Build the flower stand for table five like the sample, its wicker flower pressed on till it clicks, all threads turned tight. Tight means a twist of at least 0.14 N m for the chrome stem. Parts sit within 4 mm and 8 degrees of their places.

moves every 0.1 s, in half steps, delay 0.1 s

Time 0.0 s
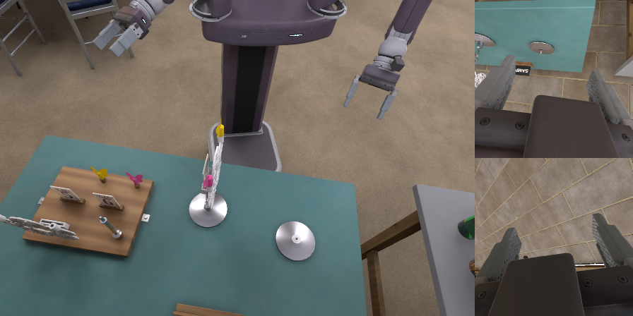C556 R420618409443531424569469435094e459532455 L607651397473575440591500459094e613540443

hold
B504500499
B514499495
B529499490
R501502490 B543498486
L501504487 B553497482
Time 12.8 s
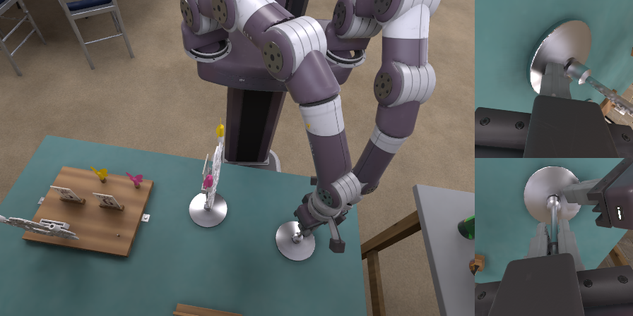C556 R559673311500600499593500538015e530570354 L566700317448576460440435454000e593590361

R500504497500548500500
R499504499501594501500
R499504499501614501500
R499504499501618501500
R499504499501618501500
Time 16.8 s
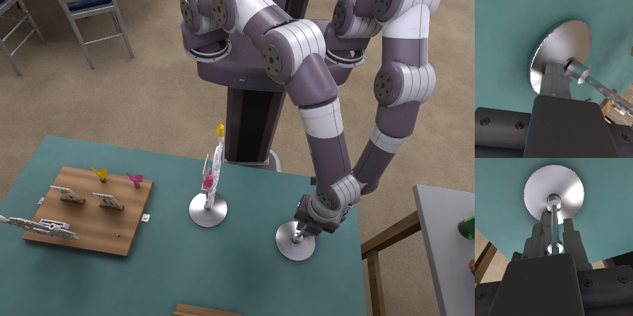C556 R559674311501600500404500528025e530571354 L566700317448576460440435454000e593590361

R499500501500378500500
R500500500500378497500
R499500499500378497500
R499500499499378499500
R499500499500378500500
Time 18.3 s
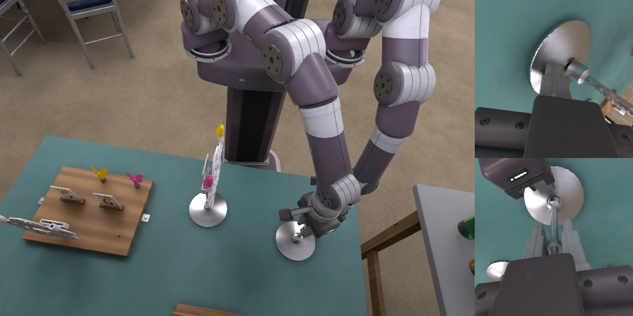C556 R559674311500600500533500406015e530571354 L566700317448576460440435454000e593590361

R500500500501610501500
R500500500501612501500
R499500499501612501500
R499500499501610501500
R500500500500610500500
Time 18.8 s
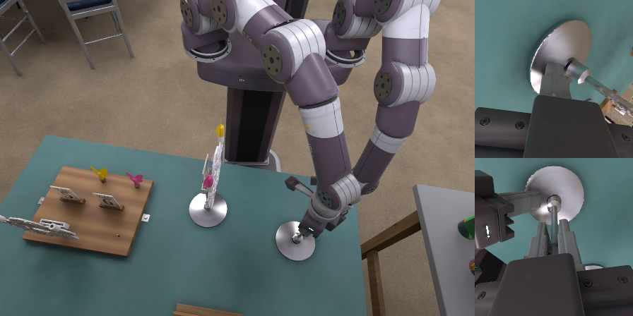C556 R559674311500600500431500427015e530571354 L566700317448576460440435454000e593590361

R500500500500610500500
R500500500501610501500
R500500500501610501500
R500500500501610501500
R499500499500612503500
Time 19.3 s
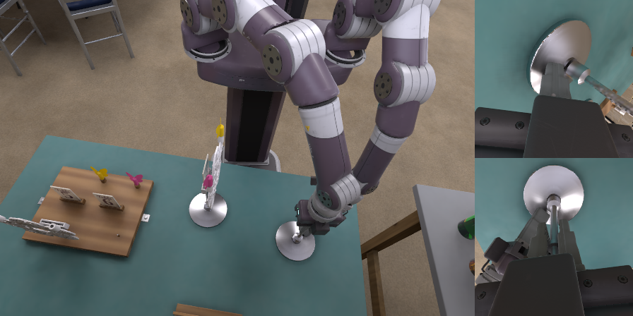C556 R559674311500600500400500508015e530571354 L566700317448576460440435454000e593590361

R499500499500612503500
R500500500500610503500
R500500500501610501500
R500500500501610501500
R500500500501610501500
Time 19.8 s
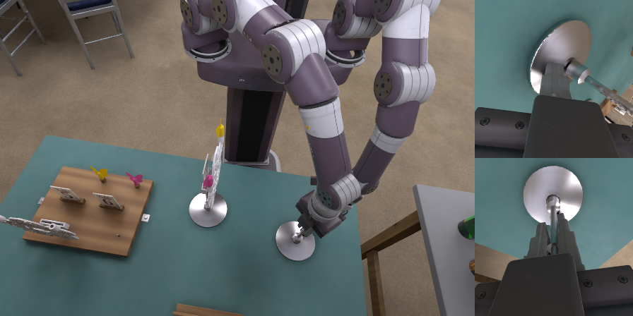C556 R559674311500600500463500593015e530571354 L566700317448576460440435454000e593590361

R500500500501610501500
R500500500501612501500
R500500500501612501500
R500500500501596501510
R500500500500518500500
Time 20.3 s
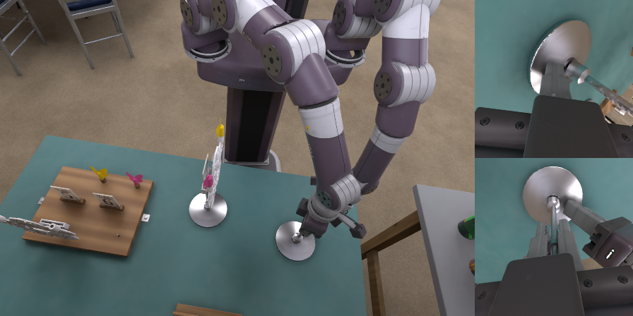C556 R559674311500600500550500587015e530571354 L566700317448576460440435454000e593590361

R499500499500432500500
R499500499500386500500
R499500499500378500500
R500500500501378499500
R500500500501378499500
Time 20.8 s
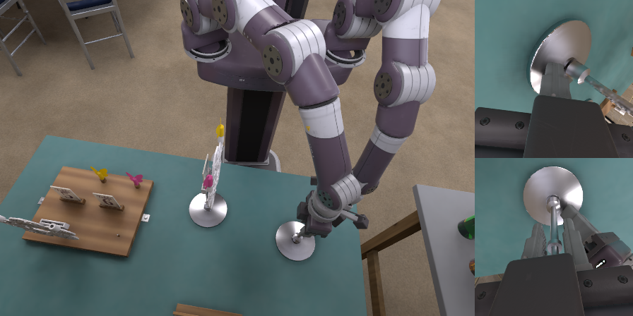C556 R559674311500600500493500600025e530571354 L566700317448576460440435454000e593590361

R500500500500380497500
R499500499500380497500
R499500499500378500500
R499500499500378500500
R500500500501378499500
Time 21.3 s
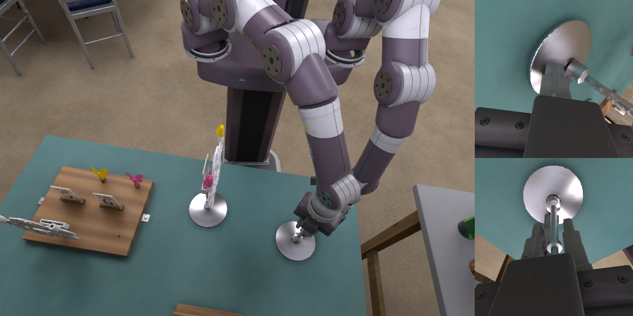C556 R559674311500600500408500539025e530571354 L566700317448576460440435454000e593590361

R500500500501378499500
R499500499499380499500
R499500499499378499500
R500500500501378499500
R500500500501378499500
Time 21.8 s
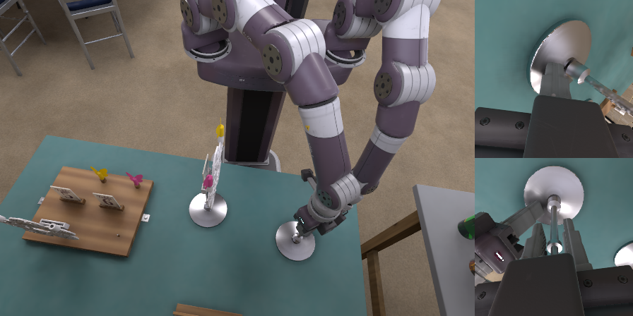C556 R559674311500600500424500435025e530571354 L566700317448576460440435454000e593590361

R499500499500380500500
R499500499499380499500
R500500500499378499500
R500500500500378500500
R499500499500378500500
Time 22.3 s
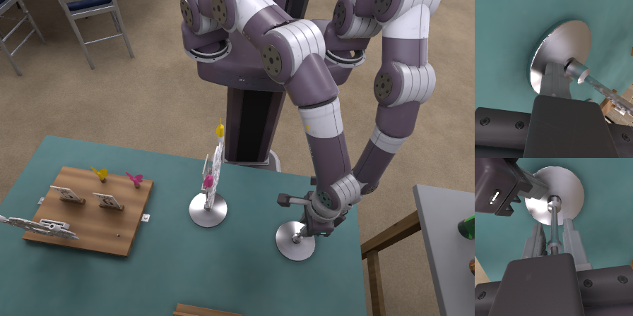C556 R559674311500600500512500401025e530571354 L566700317448576460440435454000e593590361

R499500499501380499500
R500500500500380497500
R500500500500378497500
R499500499499378499500
R499500499499386499500
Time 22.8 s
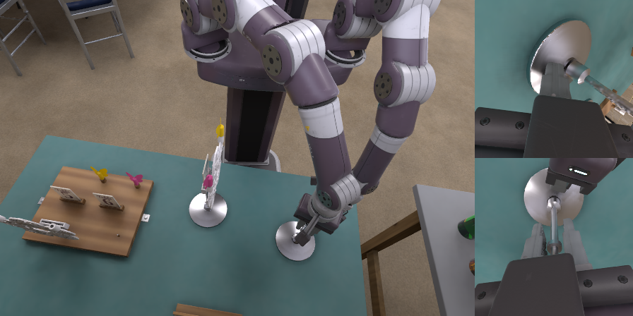C556 R559674311500600500597500476025e530571354 L566700317448576460440435454000e593590361

R500500500500428500500
R500500500500472500500
hold
hold
R499500499500550500475
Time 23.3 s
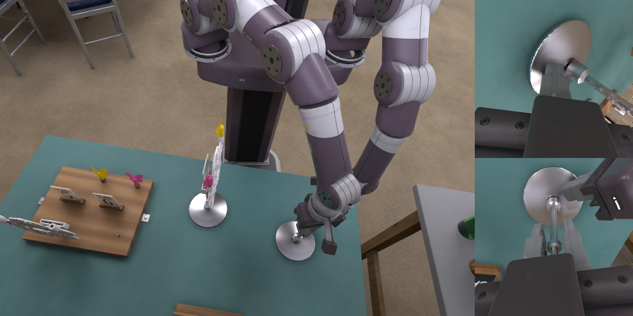C556 R559674311500600500598500520025e530571355 L566700317448576460440435454000e593590361

R499500499501598501500
R499500499501620501500
R499500499501622501500
R499500499500622503500
R499500499500622503500
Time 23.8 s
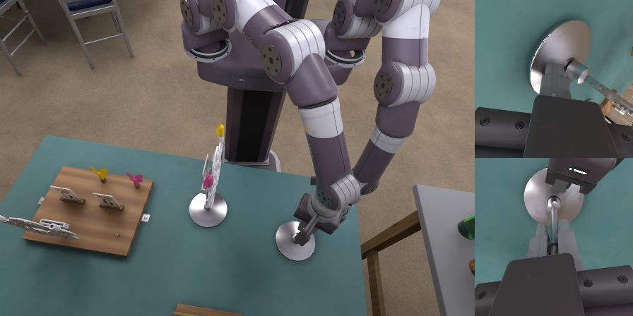C556 R559674311501600500577500436015e530571354 L566700317448576460440435454000e593590361

R499500499501622501500
R499500499501622501500
R499500499501622501500
R499500499501622501500
R499500499501620501500
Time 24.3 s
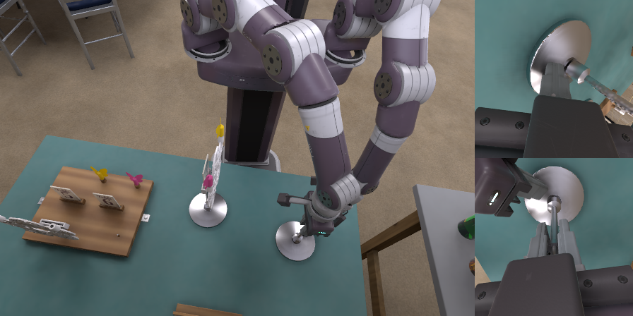C556 R559674311500600500478500402015e530571354 L566700317448576460440435454000e593590361

R499500499501622501500
R499500499501622501500
R499500499501622501500
R499500499501622501500
R499500499501622501500
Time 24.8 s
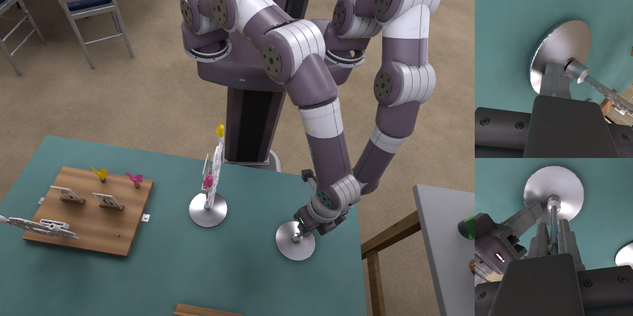C556 R559674311500600500403500475015e530572354 L566700317448576460440435454000e593590361

R499500499501622501500
R499500499500620503500
R499500499500620503500
R499500499501622501500
R499500499501622501500
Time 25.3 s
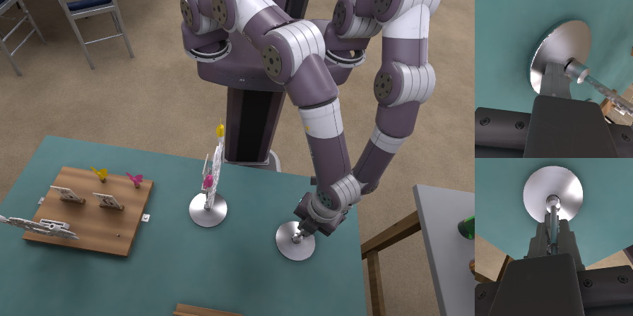C556 R559675311500600500426500567015e530572354 L566700317448576460440435454000e593590361

R499500499501622501500
R499500499500622503500
R499500499500606503510
R499500499500524500500
R500500500501434499500
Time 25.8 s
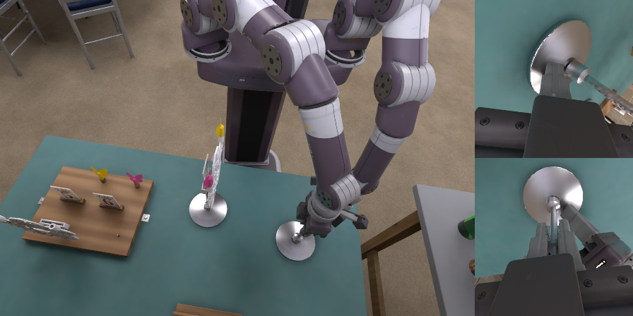C556 R559674311500600500526500596025e530572354 L566700317448576460440435454000e593590361

R500500500500388500500
R500500500500378500500
R500500500501378499500
R500500500501378499500
R499500499500378497500
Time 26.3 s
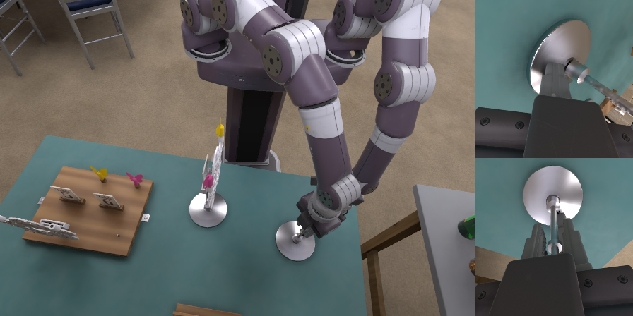C556 R559675311500600500442500581025e530572354 L566700317448576460440435454000e593590361

R499500499499378499500
R499500499500380500500
R500500500500380500500
R500500500501378499500
R500500500501378499500
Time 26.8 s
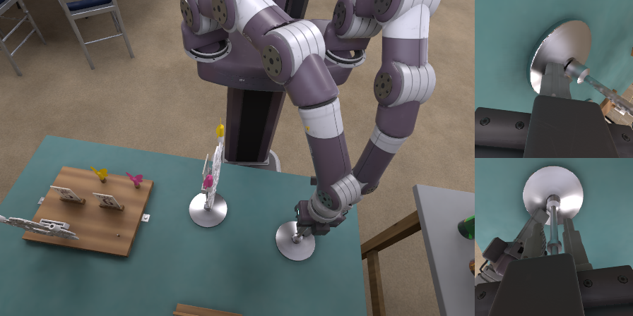C556 R559675311500600500403500475025e530572354 L566700317448576460440435454000e593590361

R499500499501378499500
R499500499499378499500
R499500499499380499500
R500500500500378500500
R500500500500378500500
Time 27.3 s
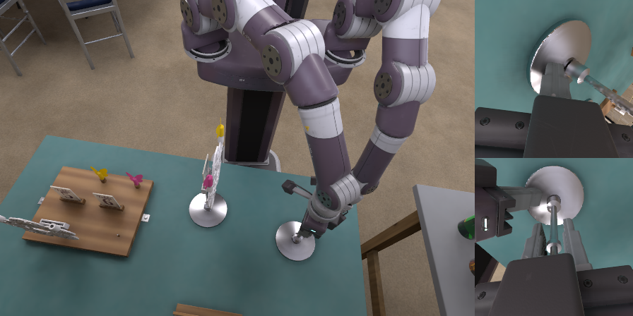C556 R559675311500600500479500402025e530572354 L566700317448576460440435454000e593590361

R500500500501378499500
R499500499500380497500
R499500499500380497500
R499500499499378499500
R500500500500378500500
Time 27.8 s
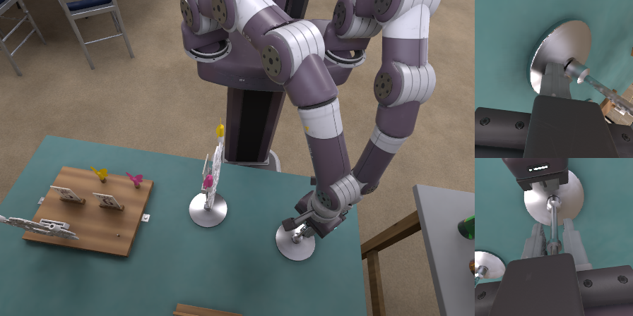C556 R559675311500600500577500437025e530572354 L566700317448576460440435454000e593590361

R500500500500378500500
R499500499500388497500
R499500499500428497500
R499500499500472500500
hold
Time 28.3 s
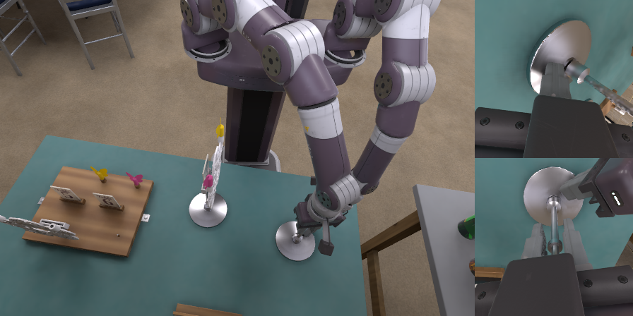C556 R559675311500600500599499517025e530572354 L566700317448576460440435454000e593590361

R500500500500500500500
R500500500
hold
R499500499500508500475
R500500500500550500500
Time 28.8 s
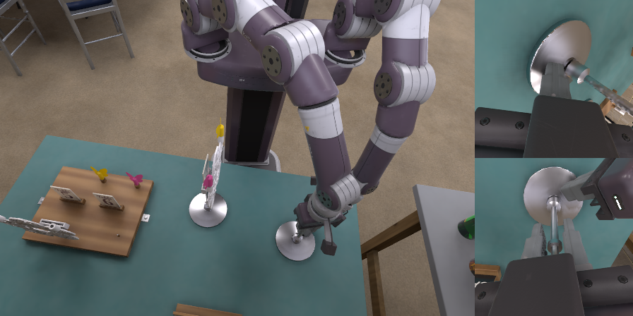C556 R559675311500600500598500517015e530572354 L566700317448576460440435454000e593590361

R500500500500594500500
R500500500500616500500
R500500500501620501500
R500500500501622501500
R500500500501622501500
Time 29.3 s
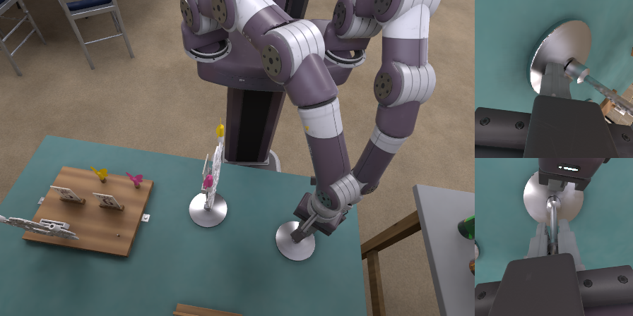C556 R559675311501600500570499428015e530572354 L566700317448576460440435454000e593590361

R500500500501622501500
R499500499501622501500
R499500499501622501500
R500500500501622501500
R500500500501620501500
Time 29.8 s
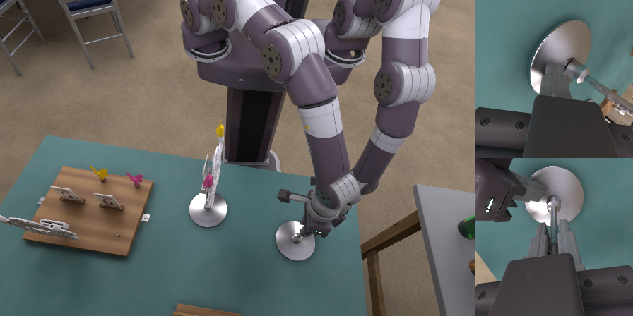C556 R559675311500600499467499406015e530571355 L566700317448576460440435454000e593590361

R500500500501620501500
R500500500501622501500
R500500500500622500500
R499500499500622500500
R500500497500622500500
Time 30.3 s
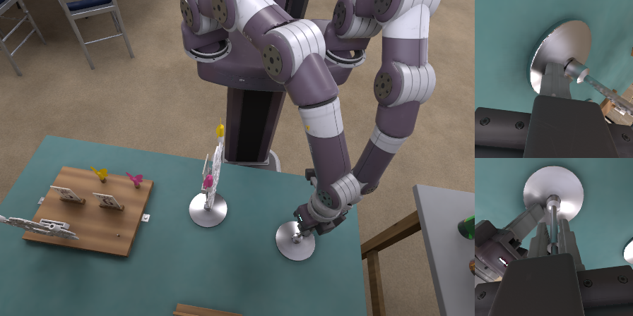C556 R559675311500600499403500475015e530571355 L566700317448576460440435454000e593590361

R499500499500622500500
R499500499500622500500
R499500499501622501500
R499500499501622501500
R499500499501622501500
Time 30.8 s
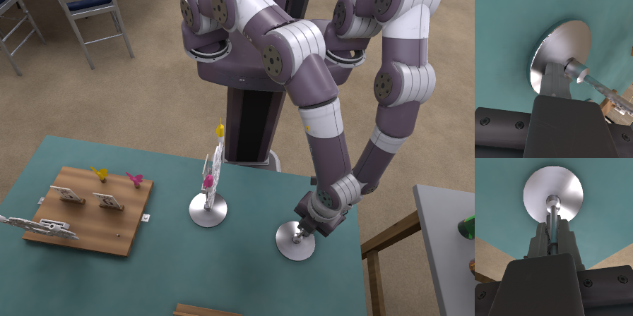C556 R559675311500600500443500582015e530572355 L566700317448576460440435454000e593590361

R499500499501622501500
R499500499501622501500
R499500499501606501510
R499500499500524500500
R499500499500434500500
